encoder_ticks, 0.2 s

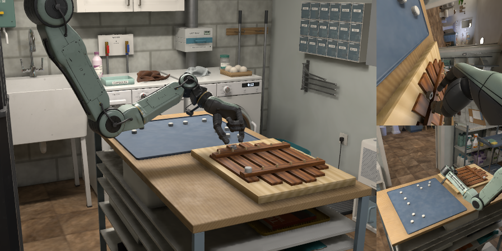R joints -18 19 92 -51 -81 1, 674 -3 73, -2 -72 -69, 100 -7 4, 17, tips 19 31 149, 20 82 150, 8 52 89, -14 49 80. Torso joints 695. Base. Camera 27 -1492 568, 30 92 -27, 95 -31 0
1840,2263,3091,1468,1124,2061,17,19,31,149,20,82,150,8,52,89,-14,49,80,695,0,0,2048

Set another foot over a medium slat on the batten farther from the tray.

1842,2258,3071,1466,1142,2080,17,19,30,149,20,82,150,8,52,90,-13,49,79,695,0,0,2048
